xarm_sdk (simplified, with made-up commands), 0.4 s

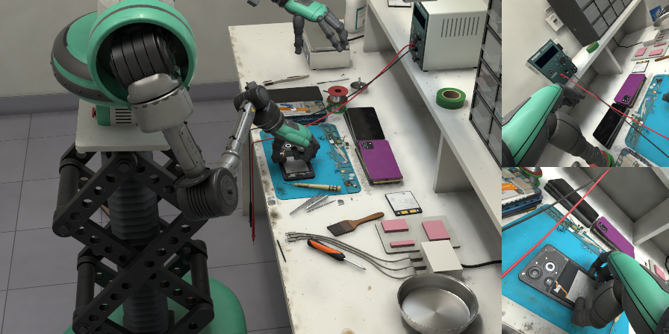R 359 56 769, 1 0 -100, 100 6 1, 24, tips 19 21 108, 16 76 110, 6 44 74, -10 40 66, -22 39 59. L 446 242 974, 25 -18 -95, -77 55 -31, 96, tips 15 12 123, 21 -106 124, 4 -106 125, -13 -107 122, -28 -104 102. Base. Camera 75 -1509 1888, 9 81 -58, 99 -12 -1
right.set_servo_cartesian([359.0, 56.4, 769.4, 179.7, 0.2, 93.6])
right.set_gripper_position(215)
right.move_thumb(18.6, 20.7, 108.3)
right.move_index(15.7, 76.2, 110.4)
right.move_middle(6.4, 43.6, 73.8)
right.move_ring(-10.1, 40.3, 66.1)
right.move_little(-21.7, 39.4, 59.4)
left.set_servo_cartesian([445.5, 241.8, 974.0, -162.1, 0.1, -125.5])
left.set_gripper_position(850)
left.move_thumb(15.1, 12.0, 123.1)
left.move_index(21.1, -105.7, 124.2)
left.move_middle(4.0, -106.2, 125.3)
left.move_ring(-12.5, -106.9, 121.5)
left.move_little(-28.1, -104.4, 102.2)
base.move(0.0, 0.0, 0.0)

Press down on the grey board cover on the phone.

right.set_servo_cartesian([359.4, 56.2, 772.8, 179.8, 0.2, 93.6])
right.set_gripper_position(187)
right.move_thumb(17.7, 21.2, 107.5)
right.move_index(16.1, 72.8, 107.8)
right.move_middle(6.4, 43.8, 73.2)
right.move_ring(-10.2, 40.6, 65.8)
right.move_little(-21.5, 39.4, 59.4)
left.set_servo_cartesian([445.6, 241.7, 973.8, -162.1, 0.1, -125.5])
left.move_thumb(15.0, 11.9, 123.1)
left.move_index(21.1, -105.6, 124.2)
left.move_middle(3.9, -106.2, 125.3)
base.move(-0.1, -0.1, 0.0)
